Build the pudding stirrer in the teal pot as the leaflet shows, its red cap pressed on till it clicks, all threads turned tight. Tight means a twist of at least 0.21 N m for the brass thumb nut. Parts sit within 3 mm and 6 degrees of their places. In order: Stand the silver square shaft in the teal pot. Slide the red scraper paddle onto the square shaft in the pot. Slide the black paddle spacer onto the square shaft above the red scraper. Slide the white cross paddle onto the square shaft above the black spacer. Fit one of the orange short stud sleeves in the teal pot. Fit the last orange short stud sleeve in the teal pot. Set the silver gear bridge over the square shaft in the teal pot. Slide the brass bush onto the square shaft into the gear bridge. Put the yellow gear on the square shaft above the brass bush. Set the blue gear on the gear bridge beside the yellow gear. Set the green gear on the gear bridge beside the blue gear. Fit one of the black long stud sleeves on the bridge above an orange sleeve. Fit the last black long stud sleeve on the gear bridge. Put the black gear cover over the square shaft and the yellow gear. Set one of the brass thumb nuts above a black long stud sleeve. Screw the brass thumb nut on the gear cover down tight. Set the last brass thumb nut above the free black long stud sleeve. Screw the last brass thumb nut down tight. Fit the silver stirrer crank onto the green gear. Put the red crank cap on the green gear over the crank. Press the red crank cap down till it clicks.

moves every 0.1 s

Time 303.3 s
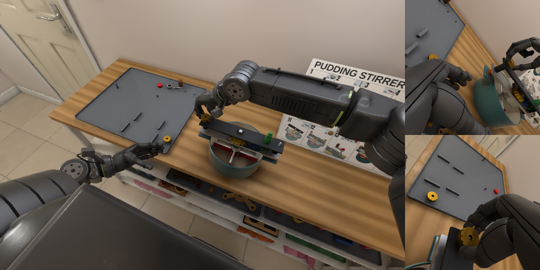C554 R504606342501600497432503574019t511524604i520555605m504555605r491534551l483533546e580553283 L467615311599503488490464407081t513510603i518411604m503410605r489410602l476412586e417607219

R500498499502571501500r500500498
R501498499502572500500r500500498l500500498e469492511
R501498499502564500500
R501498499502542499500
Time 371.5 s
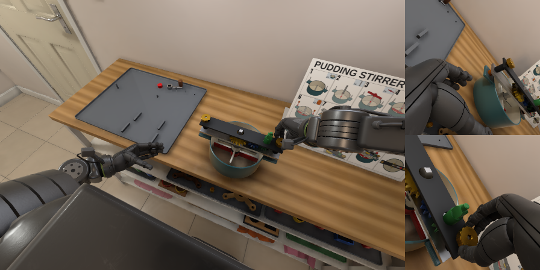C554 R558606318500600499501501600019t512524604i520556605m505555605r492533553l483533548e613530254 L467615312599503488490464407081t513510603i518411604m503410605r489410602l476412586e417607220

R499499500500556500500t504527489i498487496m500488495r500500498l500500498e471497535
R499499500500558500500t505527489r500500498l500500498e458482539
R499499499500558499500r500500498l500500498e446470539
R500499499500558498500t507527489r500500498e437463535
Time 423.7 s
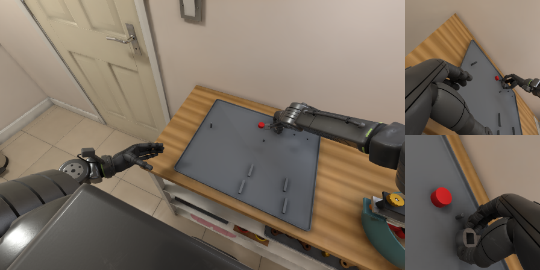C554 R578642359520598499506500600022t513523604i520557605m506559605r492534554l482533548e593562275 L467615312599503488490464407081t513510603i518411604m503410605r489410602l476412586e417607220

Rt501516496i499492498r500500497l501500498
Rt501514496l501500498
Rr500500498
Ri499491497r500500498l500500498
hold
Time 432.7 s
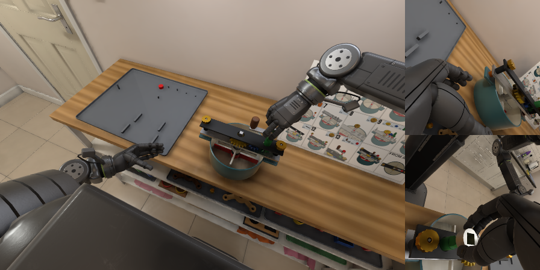C554 R550597320488598515420499440021t513523605i520556605m505557605r492536547l482535543e606544265 L467615312599503488490464407081t513510603i518411604m503410605r489410602l476412586e417607220

R501509499
R501507499
R500505499
R500505498
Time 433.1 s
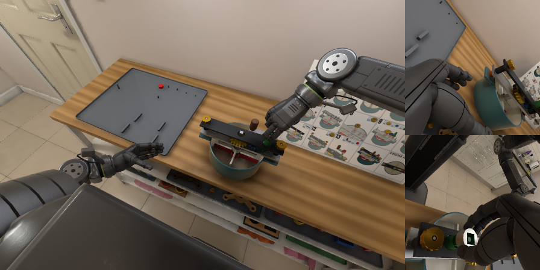C554 R551599320488598515420499440021t513523605i520556605m505557605r492536547l482535543e606544266 L467615312599503488490464407081t513510603i518411604m503410605r489410602l476412586e417607220

R500504498
hold
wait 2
R500500499
R501502499500499499500
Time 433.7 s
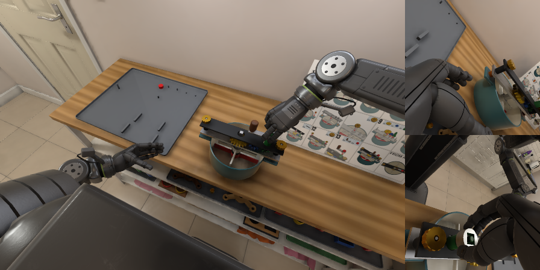C554 R551600320488598515420499440021t513523605i520556605m505557605r492536547l482535543e606545266 L467615312599503488490464407081t513510603i518411604m503410605r489410602l476412586e417607220

R501503499
R500503499
hold
hold
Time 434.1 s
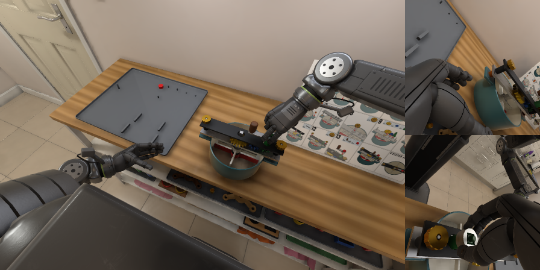C554 R551601320489598515420500439021t513523605i520556605m505557605r492536547l482535543e606545266 L467615312599503488490464407081t513510603i518411604m503410605r489410602l476412586e417607220

hold
Rt501511497i498493498m500497499
Rt500504499i499498499m500499499
Rt500499500i500501500m500501500
Rt500499500m500501500
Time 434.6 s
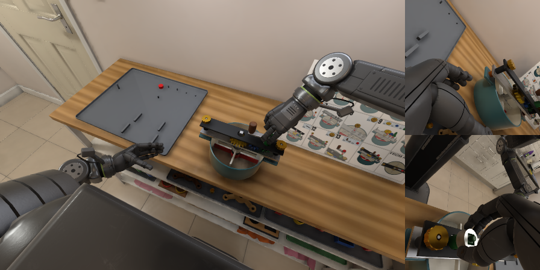C554 R551601320489598515420500439024t513521605i520557605m505559605r492536547l482535543e606545266 L467615312599503488490464407081t513510603i518411604m503410605r489410602l476412586e417607220

Rt500498500i500502500m500501500
Rt500498500i500502500m500502500
Rt500494500i500506500m500505500r500500501l500499501
Rt500492500i500508500m500509500r500499504
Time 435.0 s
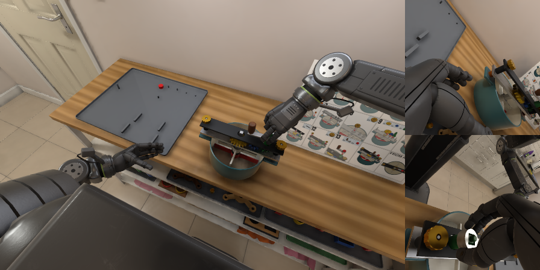C554 R551601320489598515420500439033t512517605i520561605m505563605r492536548l482534543e606545266 L467615312599503488490464407081t513510603i518411604m503410605r489410602l476412586e417607220

Rm500506500r500499503l500499504
Rm500502500r500499505
Rr500499504l501498503
Rr500499504l501499503
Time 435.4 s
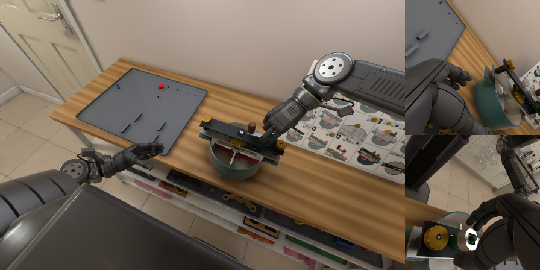C554 R551601320489598515420500439042t512512605i520566605m506567605r492534553l482533547e606545266 L467615312599503488490464407081t513510603i518411604m503410605r489410602l476412586e417607220

R500498499r500500502
R500487499
R500475499r500500501l500500501
R500464498l500500501e500478497
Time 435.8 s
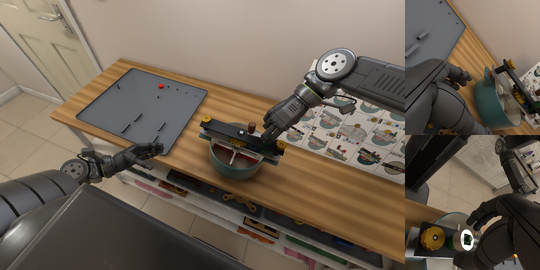C554 R551598320489598515420500439042t512512605i520566605m505567605r492534555l482533549e606544266 L467615312599503488490464407081t513510603i518411604m503410605r489410602l476412586e417607220

R500461498e497470498
R500470498e497474498
R500484499
hold
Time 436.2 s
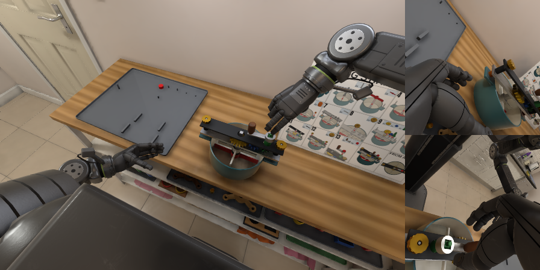C554 R551588320489598515420500439042t512512605i520566605m505567605r492534556l482533550e605536265 L467615312599503488490464407081t513510603i518411604m503410605r489410602l476412586e417607220

hold
hold
hold
B501503501
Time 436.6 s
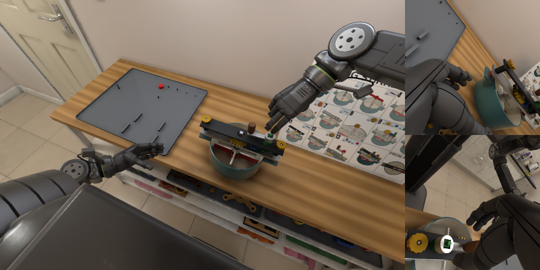C554 R551588320489598515420500439042t512512605i520566605m505567605r492534556l482533550e605536265 L467615312599503488490464407081t513510603i518411604m503410605r489410602l476412586e417607220

B502509502
B503516504
B504522505
B505528507
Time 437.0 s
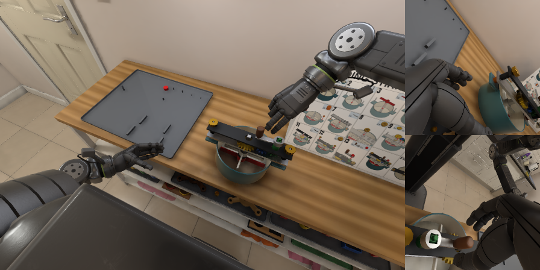C554 R550588320489598515420500439042t512512605i520566605m505567605r492534556l482533550e606536264 L466615312599503488490464407081t513510603i518411604m503410605r489410602l476412586e418607219

B507534508
B508540510
B509545511
B509550513
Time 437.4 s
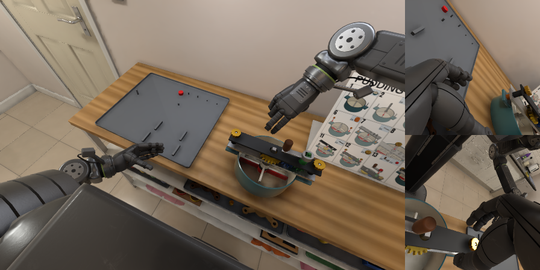C554 R551588320489598515420500439042t512512605i520566605m505567605r492534556l482533550e607536263 L466615312599503488490464407081t513510603i518411604m503410605r489410602l476412586e419607219

B510555514
B511559515
B512562515
B512564516
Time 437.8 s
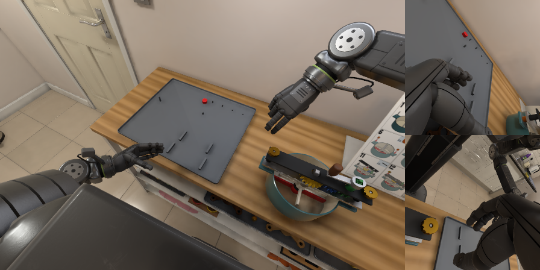C554 R551588320489598515420500439042t512512605i520566605m505567605r492534556l482533550e608536263 L467615312599503488490464407081t513510603i518411604m503410605r489410602l476412586e420607218

B512567517
B513569517
B513571517
B513571518
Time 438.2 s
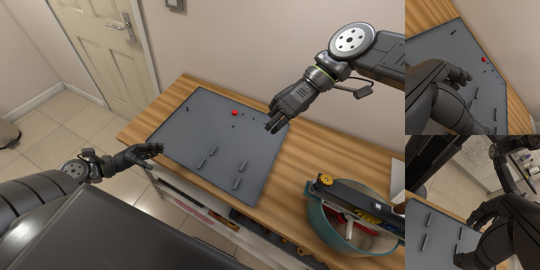C554 R551588320489598515420500439042t512512605i520566605m505567605r492534556l482533550e609536262 L467615311599503488490464407081t513510603i518411604m503410605r489410602l476412586e420607218

B513571518
B513570518
B513569517
B512567517
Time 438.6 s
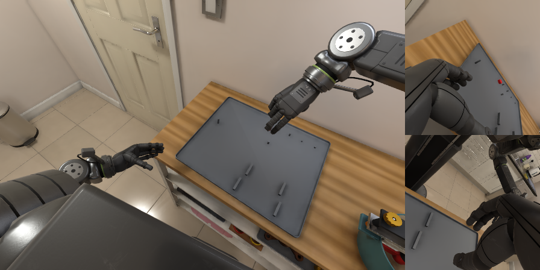C554 R551588320489598515420500439042t512512605i520566605m505567605r492534556l482533550e609536262 L467615311599503488490464407081t513510603i518411604m503410605r489410602l476412586e420607218

B512565516
B512562515
B511559514
B510554514
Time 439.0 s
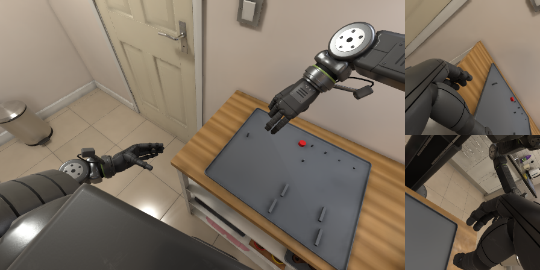C554 R551588320489598514420500439042t512512605i520566605m505567605r492534556l482533550e608536262 L467615311599503488490464407081t513510603i518411604m503410605r489410602l476412586e420607218

B509550513
B509545511
B508539510
B507533509
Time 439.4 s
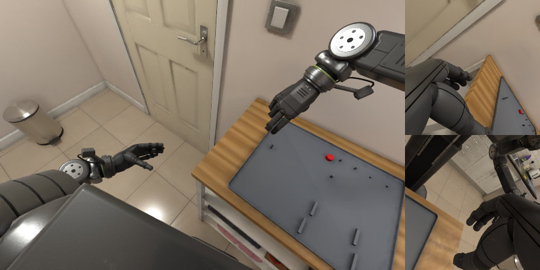C554 R551588320489598514420500439042t512512605i520566605m505567605r492534556l482533550e608536263 L467615311599503488490464407081t513510603i518411604m503410605r489410602l476412586e419607218

B505528507
B504522505
B503515504
B502509502
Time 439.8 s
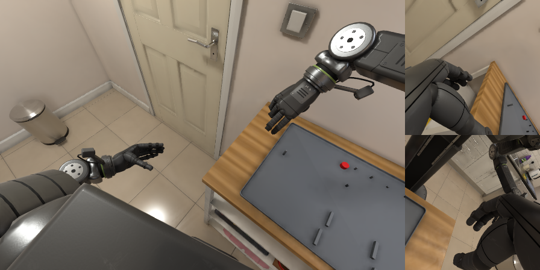C554 R551588320489598515420500439042t512512605i520566605m505567605r492534556l482533550e607536264 L467615311599503488490464407081t513510603i518411604m503410605r489410602l476412586e418606219

hold
hold
hold
hold
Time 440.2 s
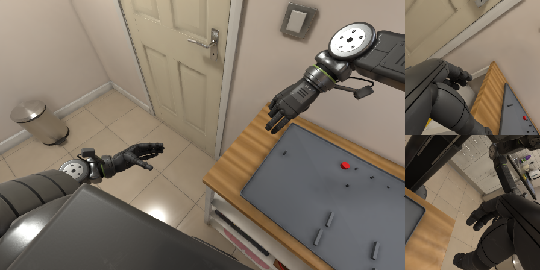C554 R551588320489598515420500439042t512512605i520566605m505567605r492534556l482533550e605536265 L467615312599503488490464407081t513510603i518411604m503410605r489410602l476412586e417607220

hold
R507499499499508499500t500502500i500498500m500499500
R515499499499516499500t500504500m500498500
R524499498498522499500t501512498i500495499m500495499r500500498l500500499
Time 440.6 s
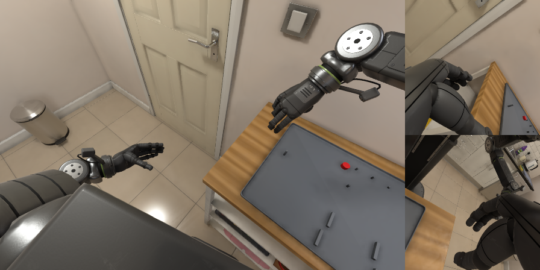C554 R554588320492599515414500449038t513515605i520564605m505565605r492534556l482533550e607535263 L467615311599503488490464407081t513510603i518411604m503410605r489410602l476412586e417607219

R529500498498523499500t500501500i500499500m500499500r499500500l500500501
R532500499497524499500t500497500i500501500r500500501l500500501e516496479
R533499499498524499500r500500501e515494479
R534499499498524499500
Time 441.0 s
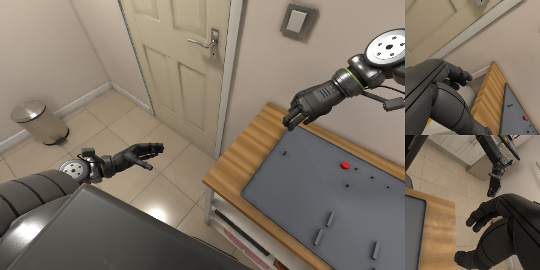C554 R565588320497599513403500475038t513515604i520564605m505564605r492534556l482533551e613534256 L467615312599503488490464407081t513510603i518411604m503410605r489410602l476412586e417607220

R536499499498523499500
R538502499497523500500
R539505499497523500500
R540512499497524500500e512504479
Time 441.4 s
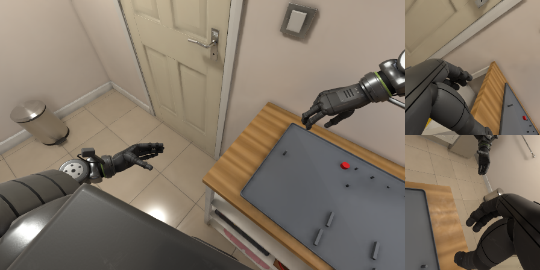C554 R578589320500599510400500503038t513514604i520565605m505565605r492534556l482533551e618535248 L467615312599503488490464407081t513510603i518411604m503410605r489410602l476412586e417607220

R541519500497524500500e510505482
R542528500498524500500e509508485
R543535499498523500500
R543540499498523500500
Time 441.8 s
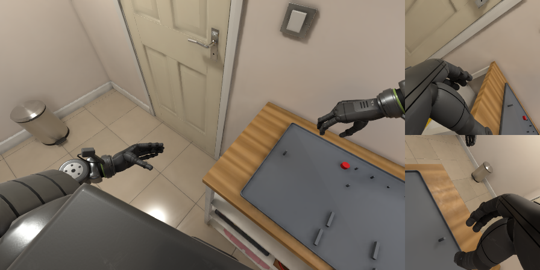C554 R593599321502600507405500531038t513514604i520565605m505565605r492534556l482533551e621537242 L467615312599503488490464407081t513510603i518411604m503410605r489410602l476412586e417607220

R545542499498523501500
R545544499498524501500
R546543499498524501500
R546539500498524501500
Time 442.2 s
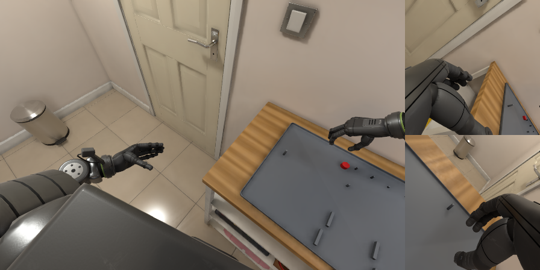C554 R609614321502600503418500557038t513514604i520565605m505565605r492534556l482533551e624545239 L467615312599503488490464407081t513510603i518411604m503410605r489410602l476412586e417607220

R546535500498523501500
R546533500498523501500
R544534500498522501500
R534537500499517500500
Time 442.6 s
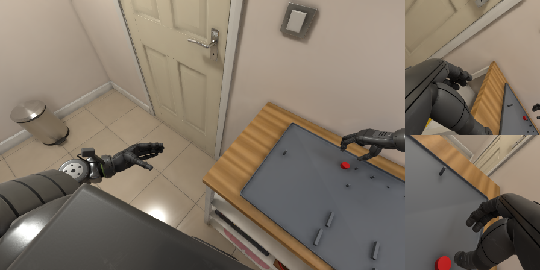C554 R625626321500600500436500577038t513514604i520565605m505565605r492534556l482533551e624553239 L467615312599503488490464407081t513510603i518411604m503410605r489410602l476412586e417607220

R521537499500511500500
R509527499
hold
hold
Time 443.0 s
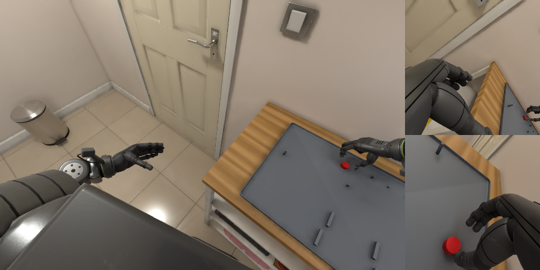C554 R628635321500600500441500581038t513514604i520565605m505565605r492534556l482533551e622559240 L467615312599503488490464407081t513510603i518411604m503410605r489410602l476412586e417607220

hold
R499499500
hold
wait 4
R498498500
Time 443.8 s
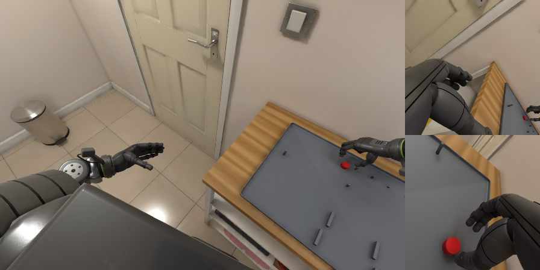C554 R628635321500600500441500581038t513514604i520565605m505565605r492534556l482533551e622560241 L467615312599503488490464407081t513510603i518411604m503410605r489410602l476412586e417607220

hold
hold
hold
hold
R500501495
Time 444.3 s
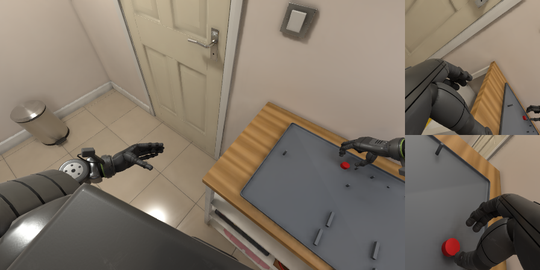C554 R628635321500600500441500581038t513514604i520565605m505565605r492534556l482533551e622559240 L467615312599503488490464407081t513510603i518411604m503410605r489410602l476412586e417607220

R500503492
R500507492499500499500
R500510495
R500512498
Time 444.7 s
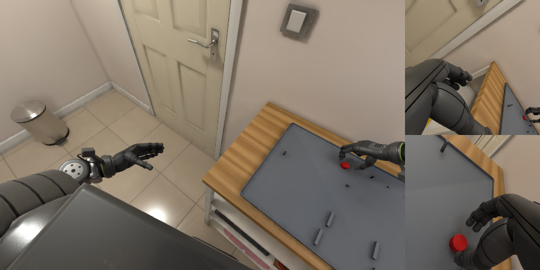C554 R628637319501600499441501581038t513514604i520565605m505565605r492534556l482533551e623560240 L467615312599503488490464407081t513510603i518411604m503410605r489410602l476412586e417607220

R499513499500500500500
R499512499
R499510499
R500507499
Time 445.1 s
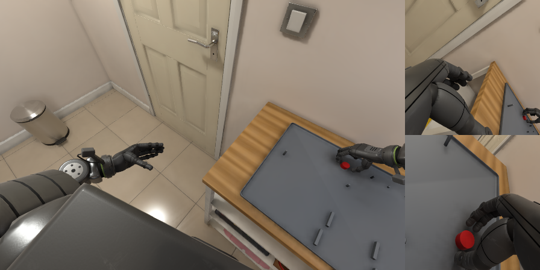C554 R628642319500600499441501581038t513514604i520565605m505565605r492534556l482533551e622564241 L467615312599503488490464407081t513510603i518411604m503410605r489410602l476412586e417607220

R500504499
R499502499
hold
hold
Rt500503500i500498500m500498500
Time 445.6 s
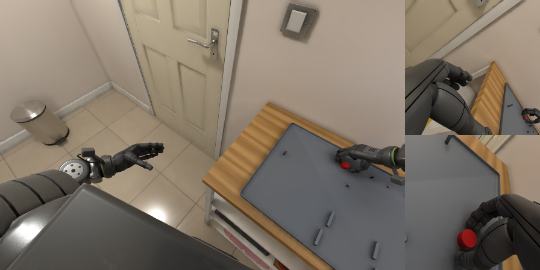C554 R628643319500600499441501581038t513514604i520564605m505564605r492534556l482533551e622564241 L467615312599503488490464407081t513510603i518411604m503410605r489410602l476412586e417607220

Rt500506500i500496500m500496500
Ri500496500m500496500
Rt500505500i500496500m500496500
Rt500504500i500496500m500496500
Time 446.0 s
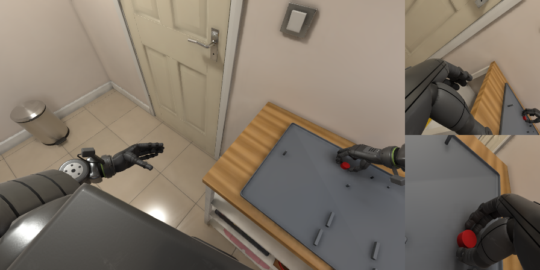C554 R628643319500600499441501581027t513520604i520560605m505559605r492534556l482533551e622564241 L467615312599503488490464407081t513510603i518411604m503410605r489410602l476412586e417607220

Rt500504500i500496500m500496500
Rt500504500i500496500m500496500
Rt500504500i500496500m500496500
Rt500504500i500496500m500496500
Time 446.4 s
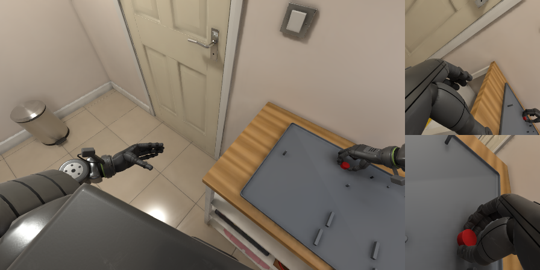C554 R628642319501600499441501581020t513523605i520556605m505555605r492534556l482533551e622564241 L467615312599503488490464407081t513510603i518411604m503410605r489410602l476412586e417607220

Rt500499500i500495500m500501500
Rt500505499i500499500m500499500r500500499l500500499
Rt501511497i499497499m500496498r500500498l500500498
Rt502517495i499495498m500493497r500500497l501500498
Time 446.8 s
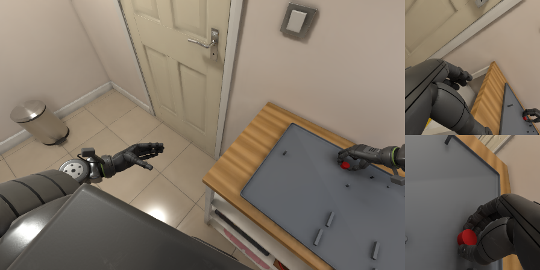C554 R628642319501600499441501581018t513525604i520555605m506554605r492534554l482533549e622564241 L467615312599503488490464407081t513510603i518411604m503410605r489410602l476412586e417607220

Ri499494498l501501498
Ri499492498m499493498r500500498l501501498
Rr500500498l501500498
R500498500r500500498l500500498
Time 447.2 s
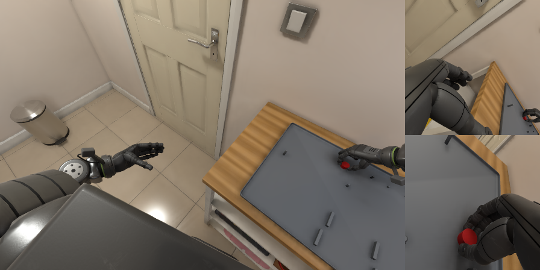C554 R628642319500600499441501581016t513525604i520555605m505554605r492534552l483533547e622564241 L467615312599503488490464407081t513510603i518411604m503410605r489410602l476412586e417607220

R500489499
R498476499r500500498l500500498
R491460499
R482450500500502500500t501514496r500500498l500501498
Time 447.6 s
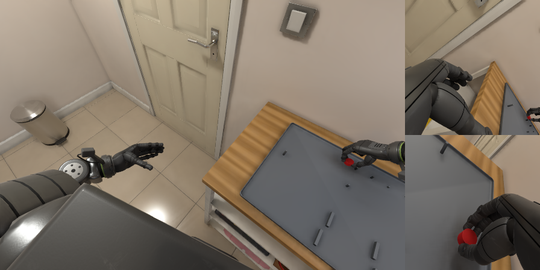C554 R627634319501600499441501581016t513525604i520555605m505553605r492533550l482533545e623560238 L467615312599503488490464407081t513510603i518411604m503410605r489410602l476412586e417607220

R470448500500504500500
R459451501500506500500
R451454501500507501500r500501499l500501499e503462489
R448456501500508501500e500462494
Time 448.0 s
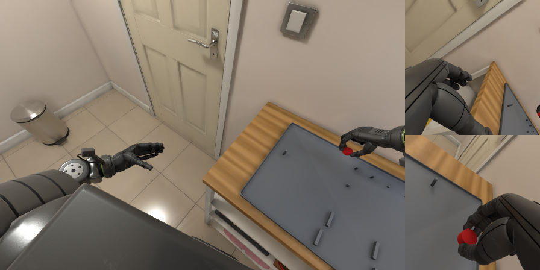C554 R613617319501600499447501585016t513525604i520555605m505553605r492534548l482535543e626548233 L467615312599503488490464407081t513510603i518411604m503410605r489410602l476412586e417607220

R448456500500509501500e499467494
R449455500500509501500e498473496
R450453500500509501500r500501499e497476498
R450453501500509501500e495475502
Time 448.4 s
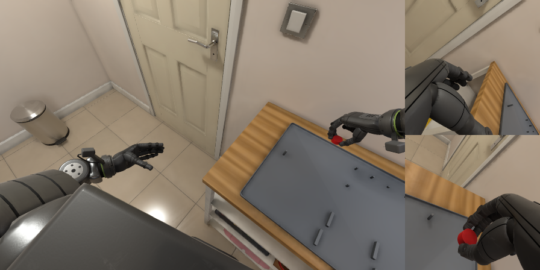C554 R596602320501600500456501590016t513525604i520555605m505554605r492535547l482535543e625537231 L467615312599503488490464407081t513510603i518411604m503410605r489410602l476412586e417607220

R449456501500510501500
R446460501500511501500
R442470501500512501500
R437480501500513500500
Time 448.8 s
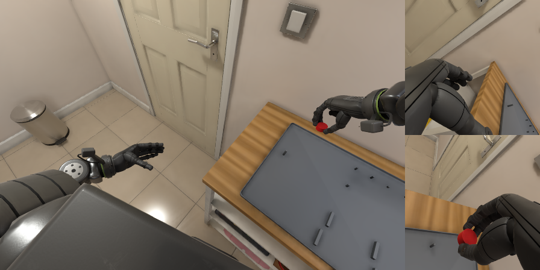C554 R574588320501600500470501596016t513525604i520555605m505554605r492535547l482535543e620525237 L467615312599503488490464407081t513510603i518411604m503410605r489410602l476412586e417607220

R434490501500514500500e475473536
R435496500500514501500e472477539
R440499500500513501500
R449499500501512502500
